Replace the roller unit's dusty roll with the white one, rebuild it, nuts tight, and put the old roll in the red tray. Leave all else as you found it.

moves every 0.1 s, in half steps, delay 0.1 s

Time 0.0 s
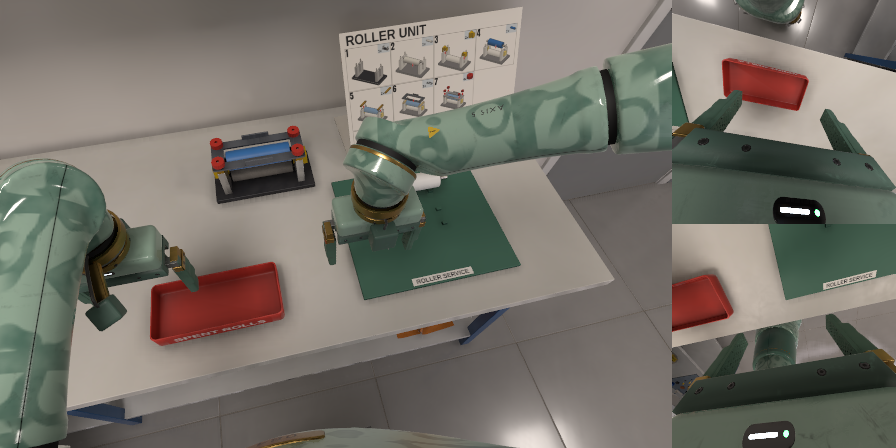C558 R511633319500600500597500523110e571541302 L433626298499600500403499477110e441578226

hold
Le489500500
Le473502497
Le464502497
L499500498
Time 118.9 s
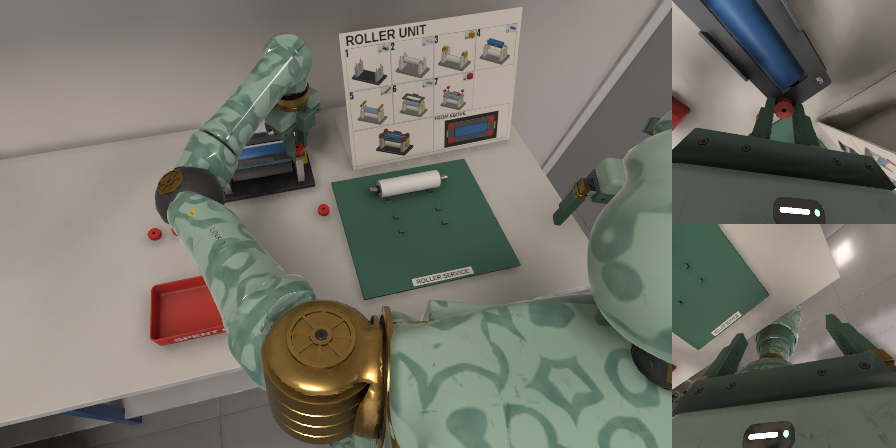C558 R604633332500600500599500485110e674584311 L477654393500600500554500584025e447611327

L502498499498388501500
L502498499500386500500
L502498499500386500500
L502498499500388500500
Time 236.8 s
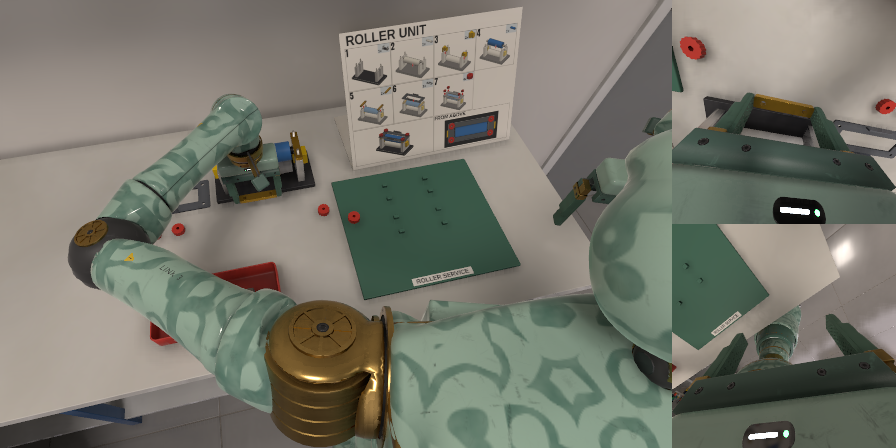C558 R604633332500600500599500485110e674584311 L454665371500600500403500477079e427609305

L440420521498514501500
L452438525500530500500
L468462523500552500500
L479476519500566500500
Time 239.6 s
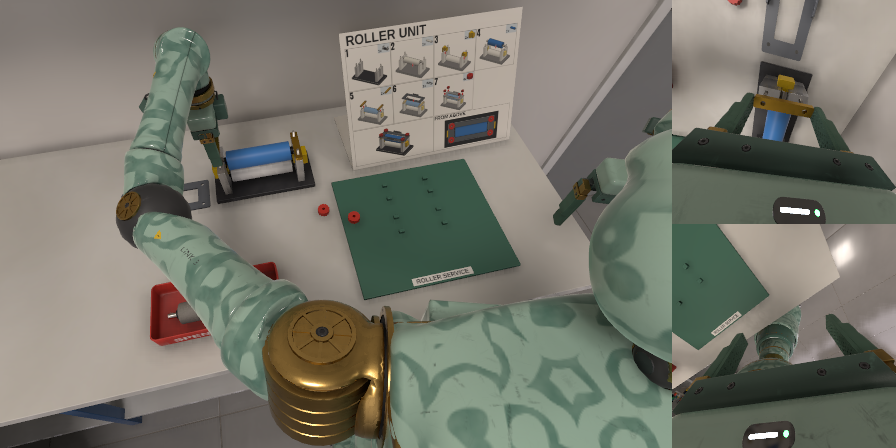C558 R604633332500600500599500485110e674584311 L434652389500600500477500597079e437609319

L502510499
L502508499
L500508500
L500510500499500496500
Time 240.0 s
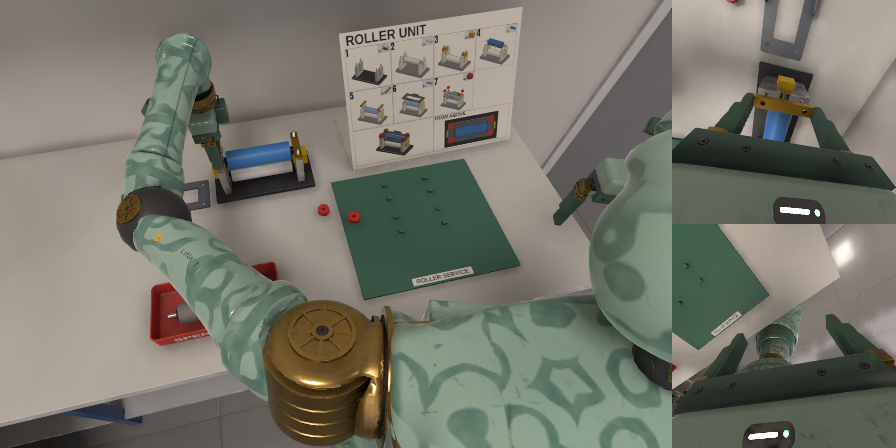C558 R604633332500600500599500485110e674584311 L434654389500600500477500597079e437610318

L498510501497500493500
L498508501497500493500
L498508501
L498508501500500500500
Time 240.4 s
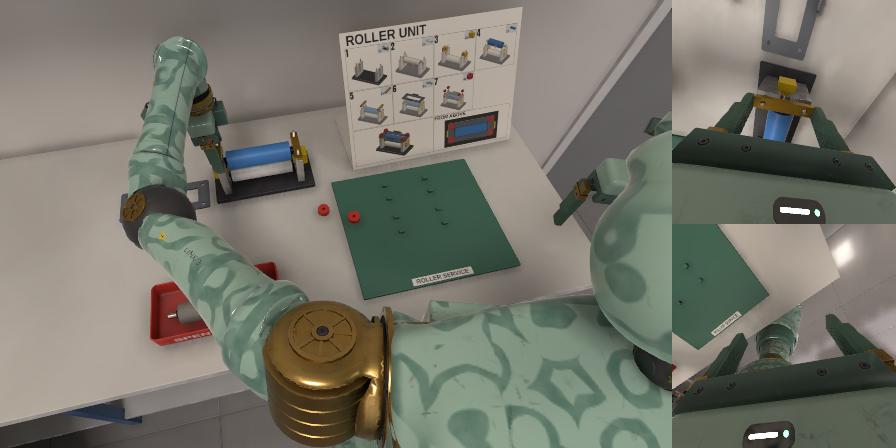C558 R604633331500600500599500485110e674584311 L434656389505600498477503597079e438611319

L498508501
L498508501501500502500
L500508500504500505500
L499504498505500507500
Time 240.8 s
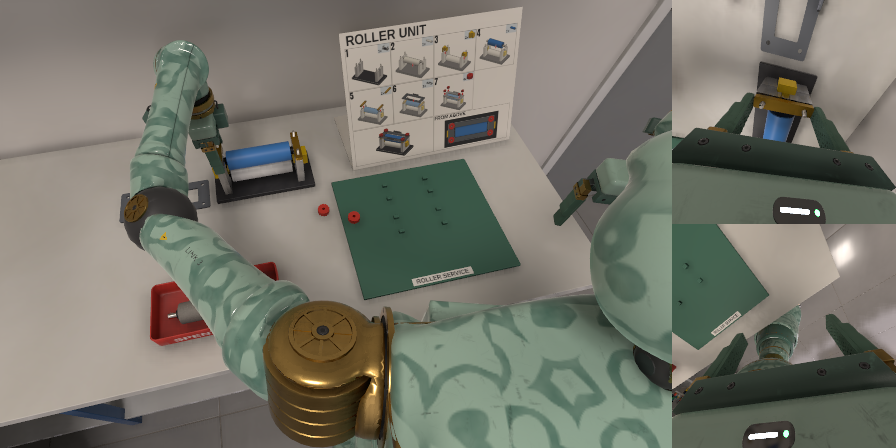C558 R604633331500600500599500485110e674584311 L434658389504600498477503597079e439612319

L499504498
L499504498501500502500
L500504500501500502500
L500504500
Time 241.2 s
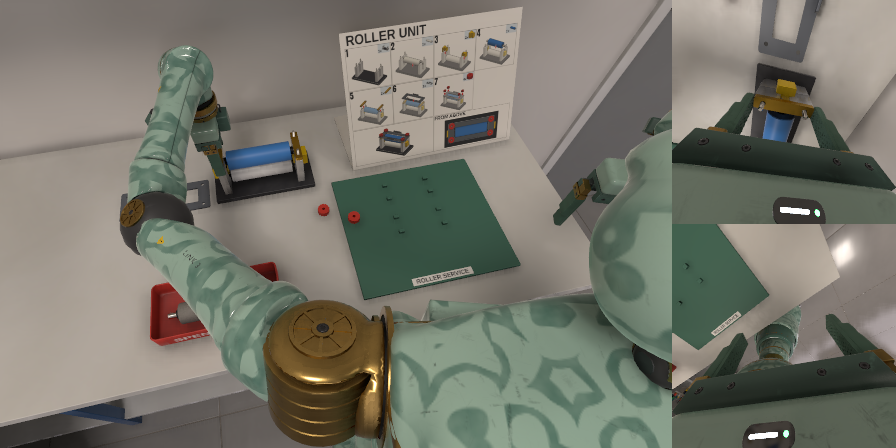C558 R604633332500600500599500485110e674584311 L434659389501600500477500597079e437613318

hold
hold
L500500500500500500500
hold
hold
hold
L500498500
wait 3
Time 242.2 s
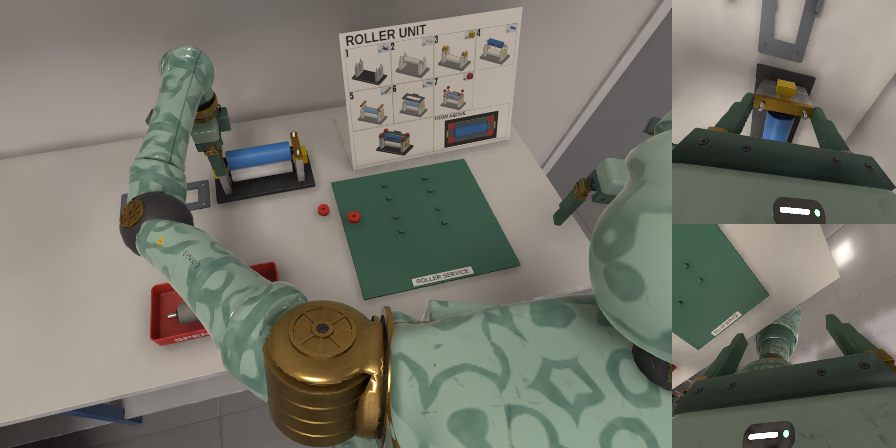C558 R604633332500600500599500485110e674584311 L434659389500600501477500597079e437613317

L500500500500500500515
hold
hold
hold
L499496498
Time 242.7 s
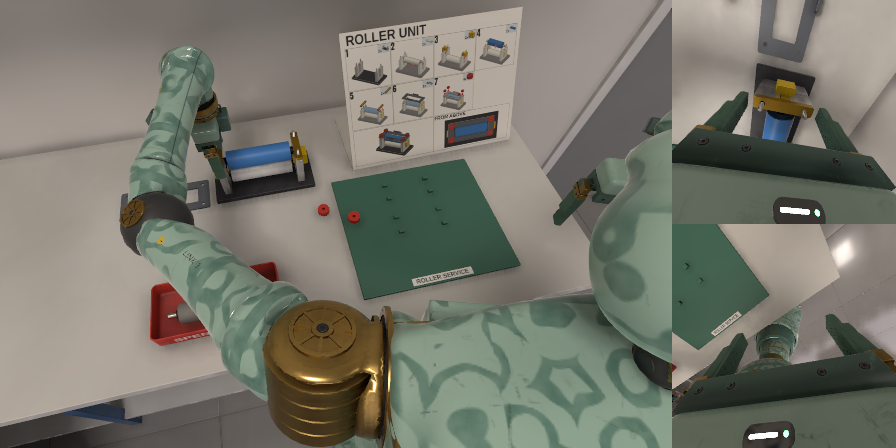C558 R604633332500600500599500485110e674584311 L434659390500600500477500597094e437613318

L499484498
L494472496
L469480486
L440500478
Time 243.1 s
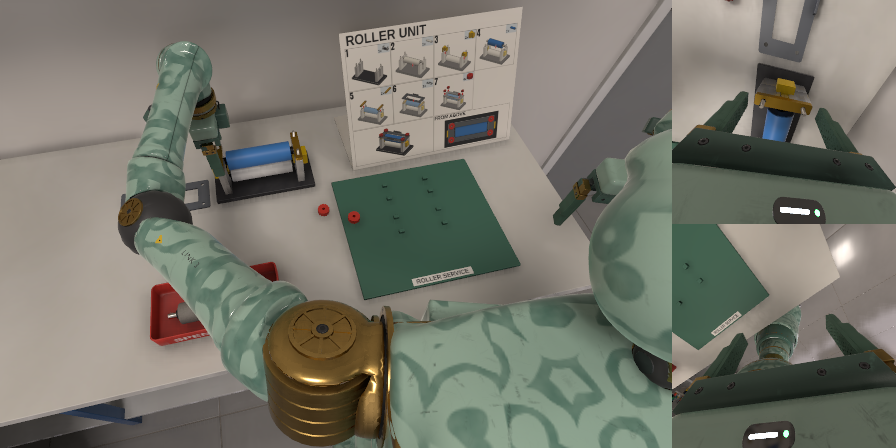C558 R604633332500600500599500485110e674584311 L433656389500600501477500597094e437611317

L419530469
L410550466
L412554467
L422548470
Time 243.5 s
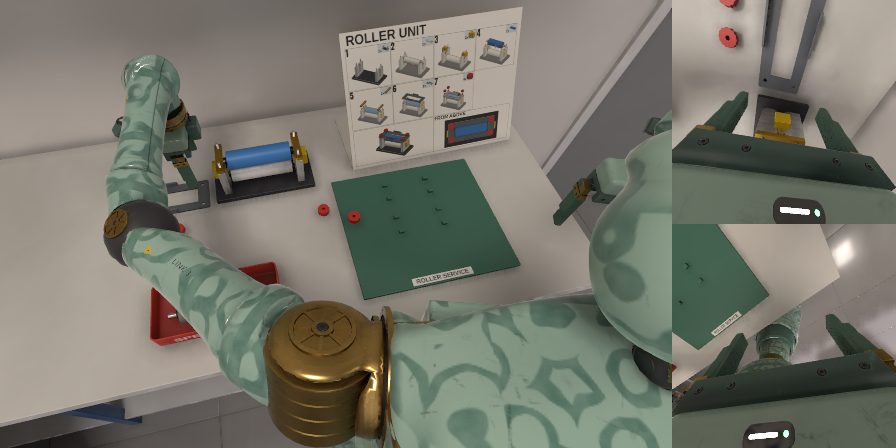C558 R604633332500600500599500485110e674584311 L417661383501600500477500597094e433612313

L437540475
L447532480499500503500
L462524485
L473516491
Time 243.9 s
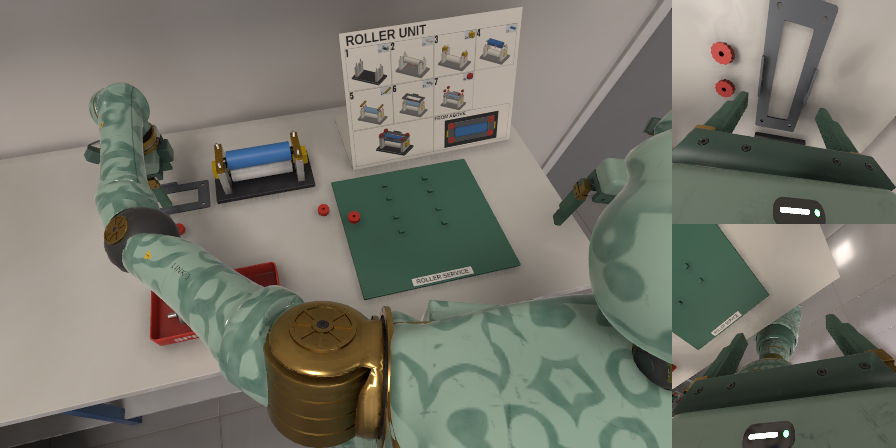C558 R604633332500600500599500485110e674584311 L403671378501600500477500597094e434614312

L485508495
hold
hold
hold
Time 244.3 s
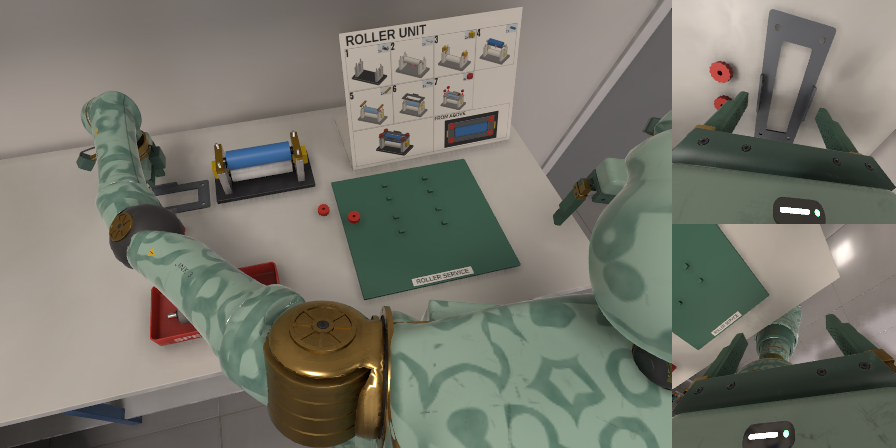C558 R604633332500600500599500485110e674584311 L399673376500600500477501597094e434614313

hold
L500510500
L500522500
L502528499
L499528498
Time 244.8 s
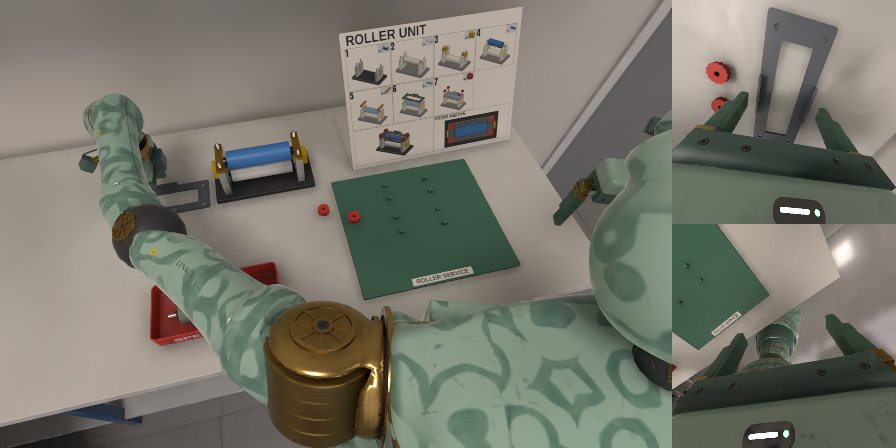C558 R604633332500600500599500485110e674584311 L399675377500600500477500597094e435615314

L499522498
L500516500
hold
hold
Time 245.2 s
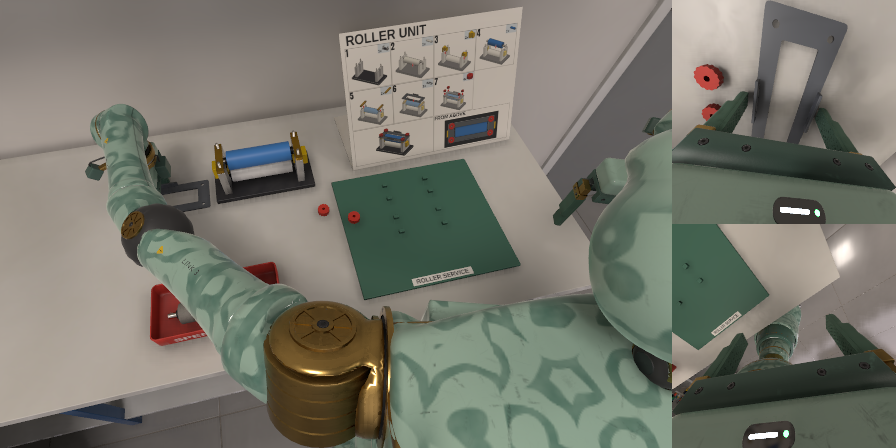C558 R604633332500600500599500485110e674584311 L399681376500600499477501597094e437616316

hold
hold
L500500500500500500460
L500500500500500500460
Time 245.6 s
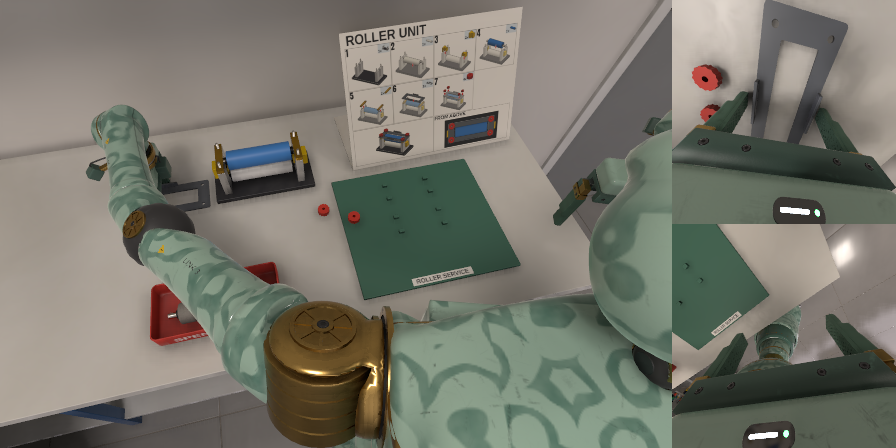C558 R604633332500600500599500485110e674584311 L399681377500600499477501597094e437616316

L502500499502500499460
L501498497503500501490
L499496498500500500490
L500486500500500500490
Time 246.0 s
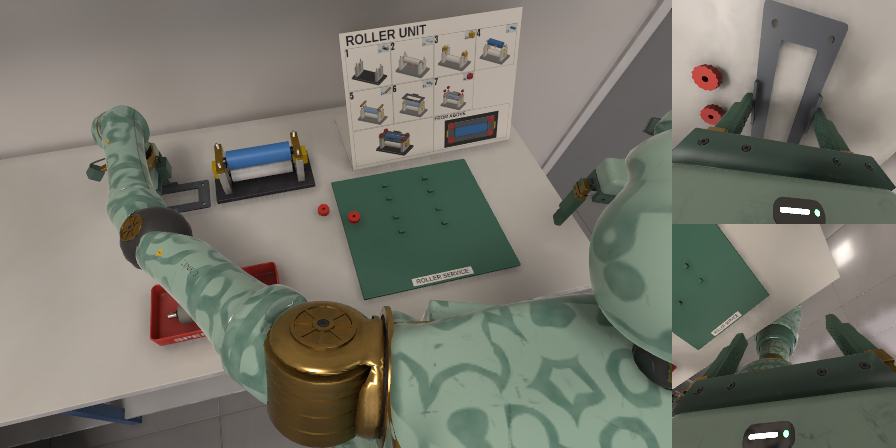C558 R604633332500600500599500485110e674584311 L399681376500600500477500597079e436617314

L503468501
L499446498
L499428498
L503410501
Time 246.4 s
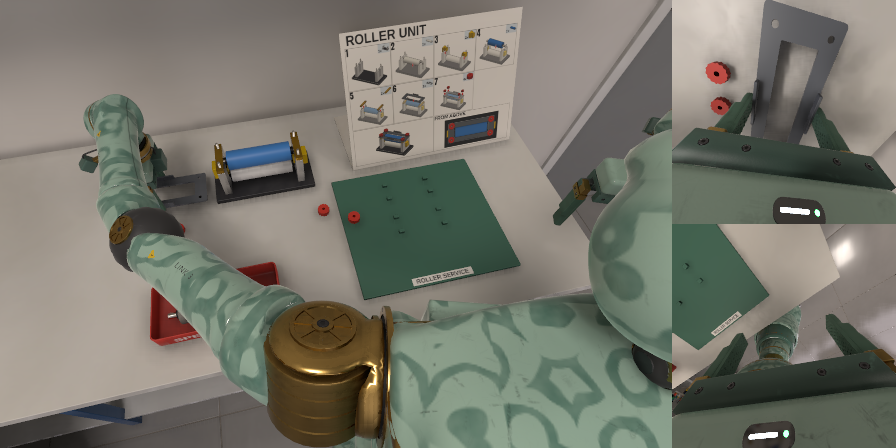C558 R604633332500600500599500485110e674584311 L399672376499600500477500597079e434615313

L510398503
L538404511499500498500
L570418520
L594438528e502482510
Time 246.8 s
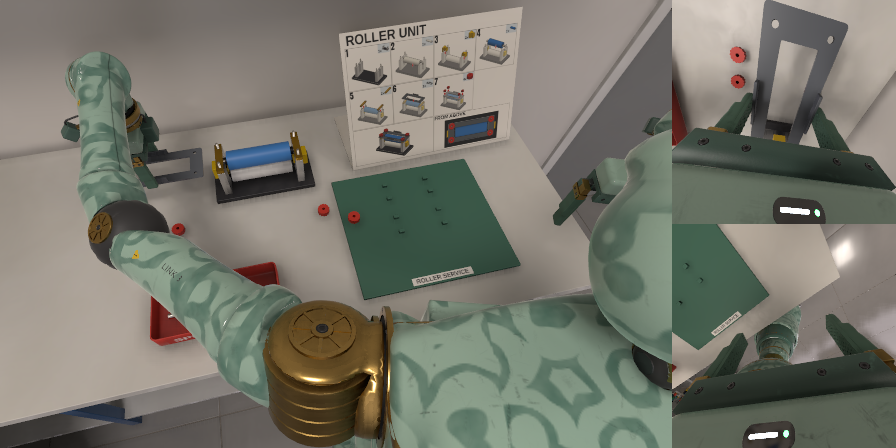C558 R604633331500600500599500485110e674584311 L405652378499600501477499597079e432609311

L607460534
L614474535
L617484537
L612488534
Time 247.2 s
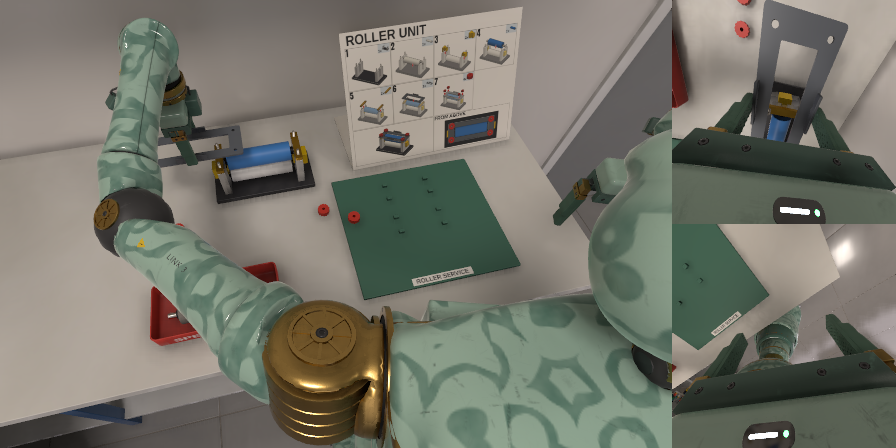C558 R604633332500600500599500485110e674584311 L427644386499600501477499597079e433606314

L605490533
L590498528
L575508523
L555520515
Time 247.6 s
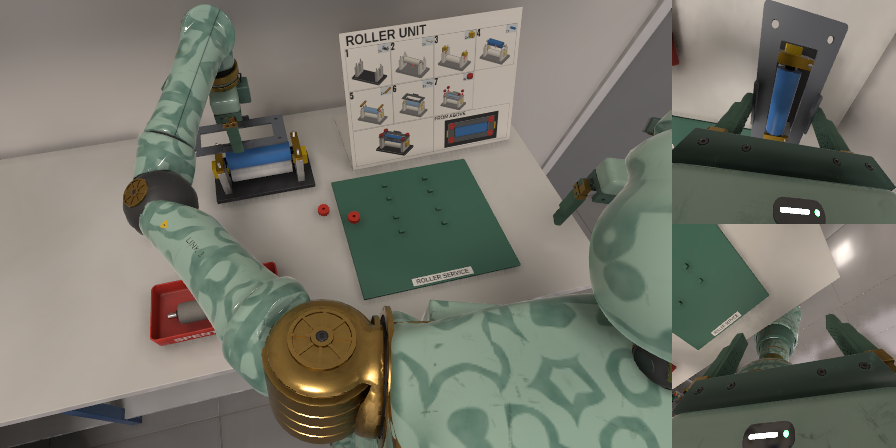C558 R604633332500600500599500485110e674584311 L448644392500600500477500597079e440607322

L536530510
L514532503
L504526499
L499514498
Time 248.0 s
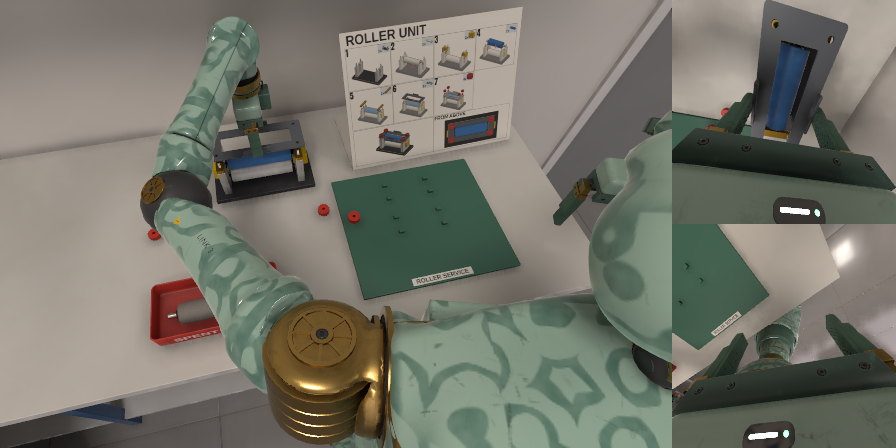C558 R604633332500600500599500485110e674584311 L455651394500600500477500597079e443611324

hold
hold
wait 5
L500502500
L500506500
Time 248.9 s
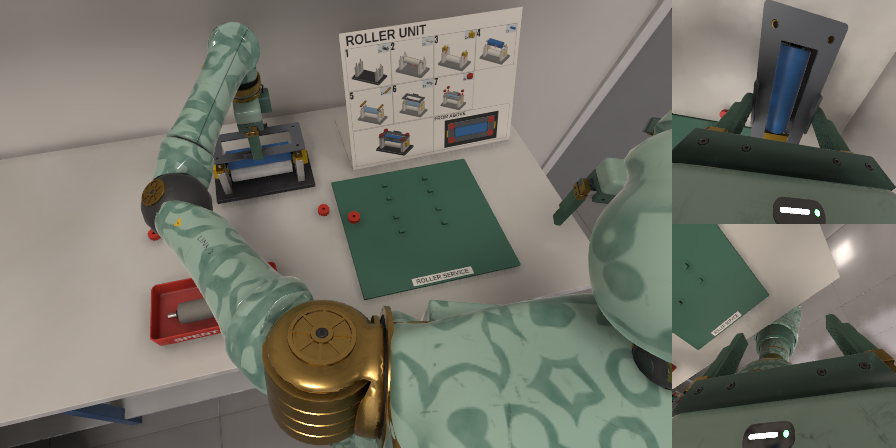C558 R604633332500600500599500485110e674584311 L455651394500600500477500597079e443611324

L499506498
L499504498
L499502498
L502502499
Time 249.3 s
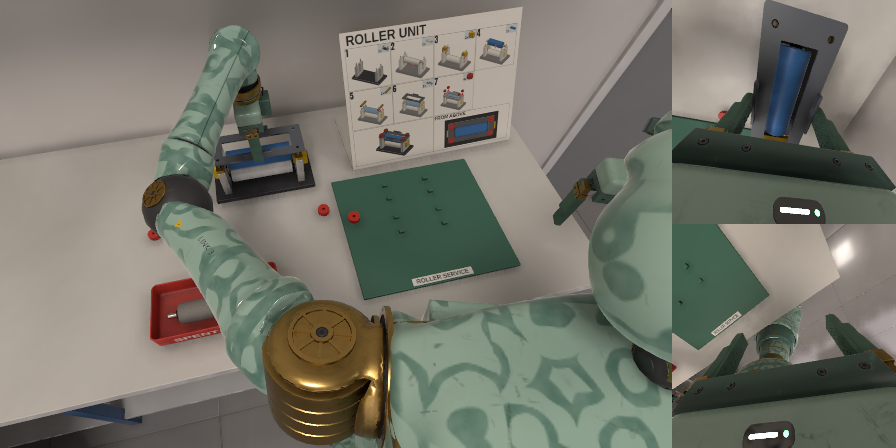C558 R604633332500600500599500485110e674584311 L454653394500600500477500597079e443612324

hold
hold
L500500500
L498500501
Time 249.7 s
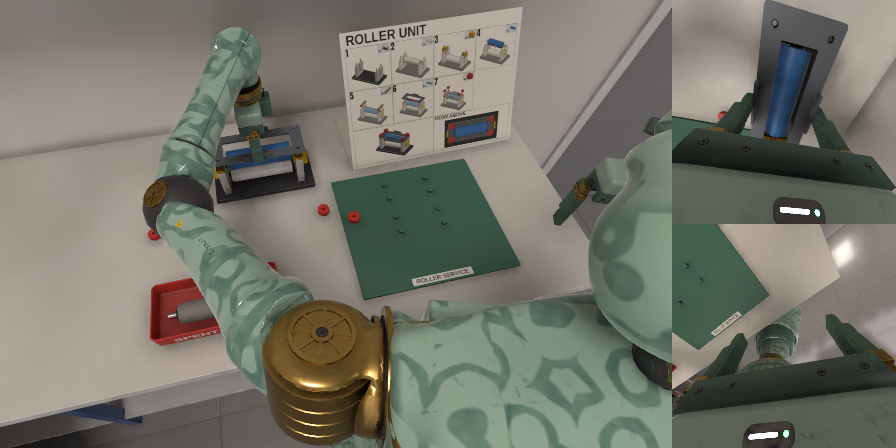C558 R604633332500600500599500485110e674584311 L454653394500600500477500597079e443612324

L497500499
L499500498
L501500497
hold
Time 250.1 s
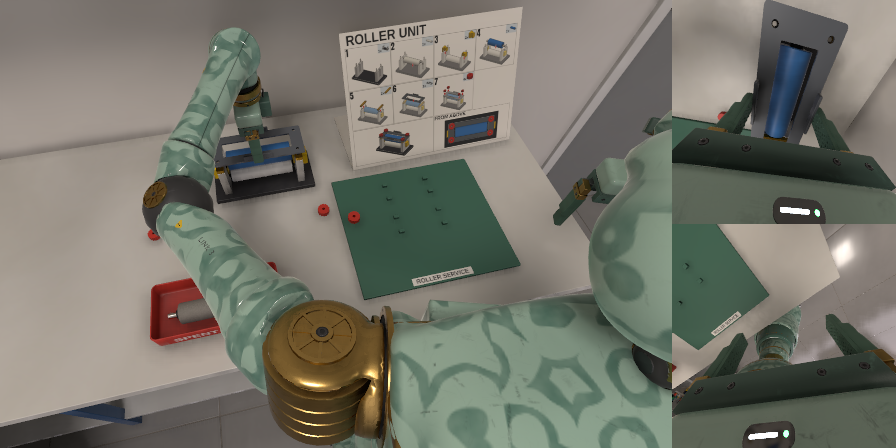C558 R604633332500600500599500485110e674584311 L454654394500600500477500597079e443612324

L502498499
L500502500
L500504500
L500506500
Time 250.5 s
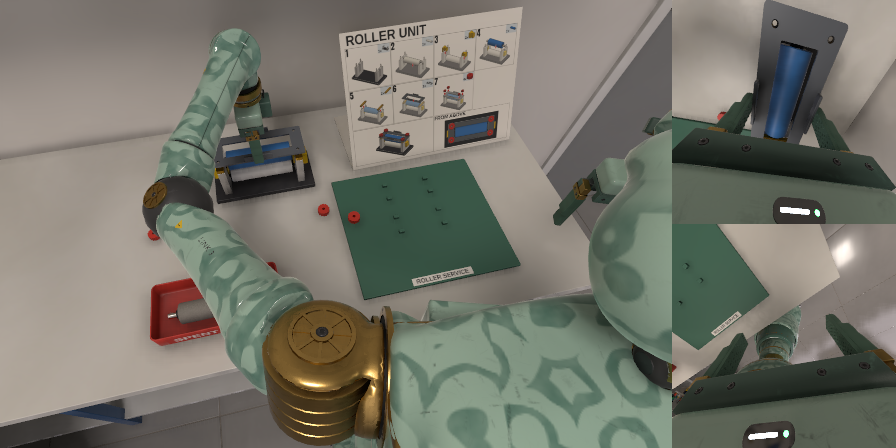C558 R604633332500600500599500485110e674584311 L454654394500600500477500597079e443612324

L500506500
L500508500
L500508500
L500506500
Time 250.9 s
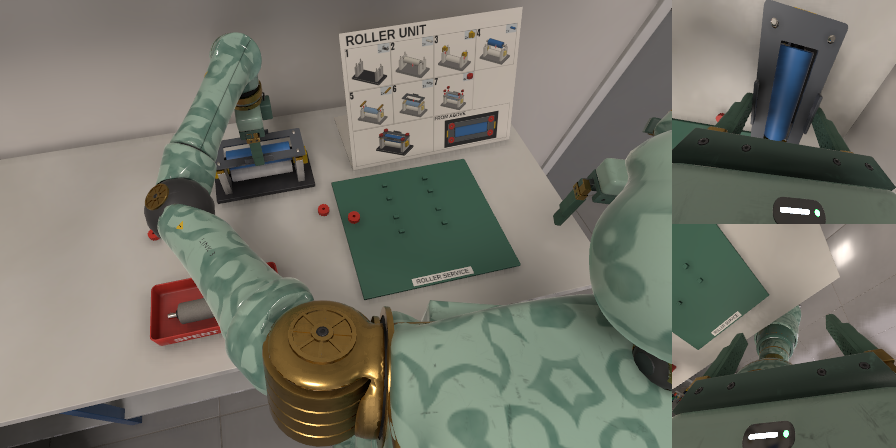C558 R604633332500600500599500485110e674584311 L454656394500600500477500597079e444613324

L500506500
L500506500
hold
hold
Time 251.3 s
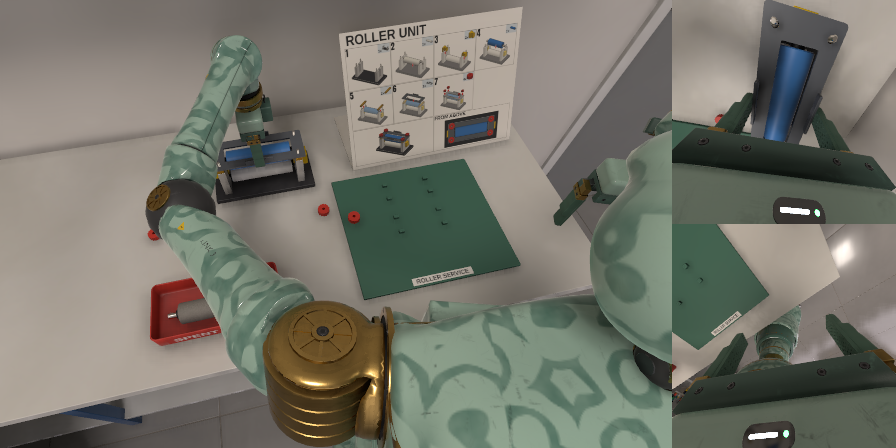C558 R604633331500600500599500485110e674584311 L454657394500600500477500597079e444613324

L500500500
hold
hold
hold
L500498500500500500500
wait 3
L500500500500500500515
hold
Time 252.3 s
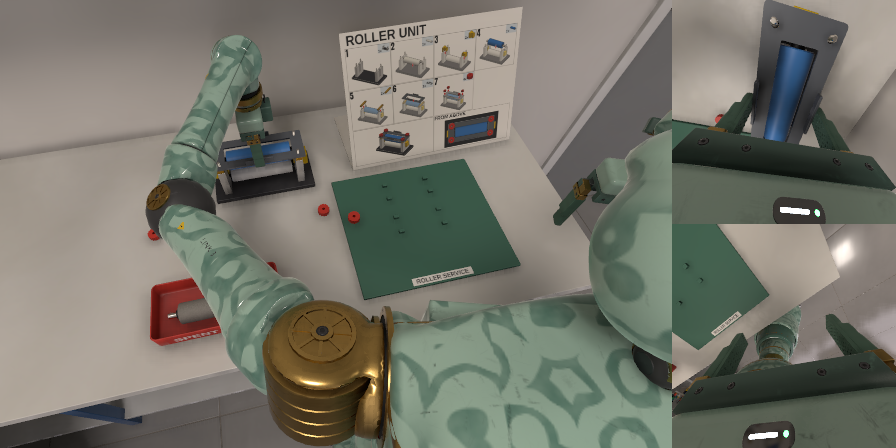C558 R604633332500600500599500485110e674584311 L454657394500600500477500597079e444613324

hold
hold
L499494498
L501482497
L503468497
